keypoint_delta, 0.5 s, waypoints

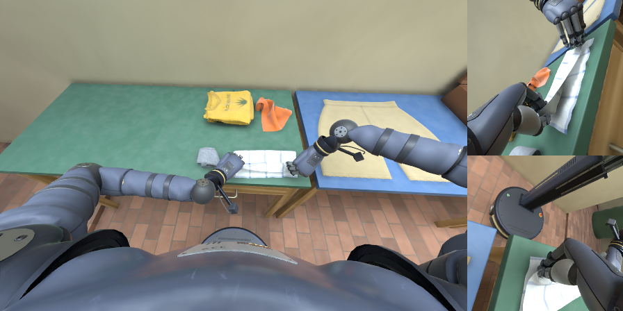R 249 564 290, -19 91 37, -54 22 -81, 0, tips 13 44 125, 22 52 126, 3 50 126, -12 47 122, -28 49 109. L 11 564 298, 9 87 49, -68 41 -61, 0, tips 14 -45 122, 21 -57 125, 4 -55 124, -13 -52 122, -28 -54 109. Base. Head 3 58. Camera 1396, 0 85 53, 100 0 0

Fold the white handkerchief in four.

R500500498501500500501500500t503515494i499490496m501494497r500501500l500500500 L500501498498500501499500501t502495498i500506498m500501500r500499500l500500500 B500500500 E499500
